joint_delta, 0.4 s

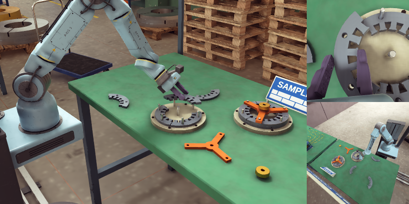R joints 39 35 11 121 -131 42 -46, 496 -348 72, 32 -69 -66, -90 -43 1, 38. Torso joints 498. Base. Camera -343 -1116 636, 59 66 -46, 74 -68 -2

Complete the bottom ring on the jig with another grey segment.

R502527503505455524535488 B500500500
